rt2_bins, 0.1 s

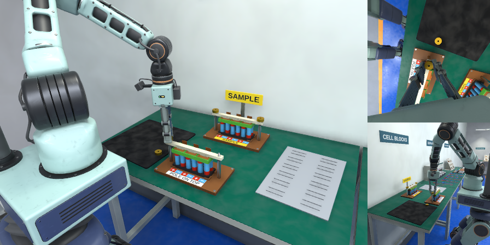R 350 5 899, 0 0 -100, 81 58 0, 24. Base. Camera -180 -523 1300, 68 59 -44, 63 -78 -6

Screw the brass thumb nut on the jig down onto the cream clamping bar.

0 128 128 128 128 128 82 232 128 128 128
